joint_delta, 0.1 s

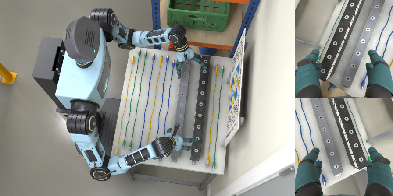R joints 11 30 -9 120 49 -91 44, 474 -181 141, 36 41 -84, 92 -32 24, 112, tips 19 -66 131, 19 66 131, -19 66 131, -19 -66 131. L joints 10 11 -2 120 33 -101 37, 481 169 142, 39 -38 -84, -89 -38 -24, 112, tips 19 66 131, 19 -66 131, -19 -66 131, -19 66 131. Torso joints 777. Base. Camera 450 -590 1849, -9 32 -94, 99 14 -4

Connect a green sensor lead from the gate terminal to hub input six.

R494502503510501498503500t500500500i500500500m500500500r500500500 L495501502510501497501500t500500500r500500500 B533496500
